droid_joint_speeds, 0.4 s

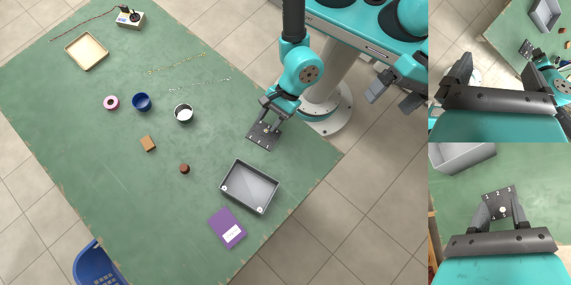R joints -15 46 119 -126 34 -45, 661 -33 87, 62 -4 -78, -9 -100 -1, 42. L joints -5 14 123 121 -19 83, 509 192 228, 55 -5 -84, 44 -84 33, 94. Camera 968 62 805, -20 -25 -95, -60 79 -8

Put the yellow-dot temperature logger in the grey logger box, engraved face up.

[0.02, 0.07, -0.04, -0.05, 0.02, 0.01, 0.55, 0.00, 0.00, 0.00, 0.00, 0.00, 0.00, 0.00]
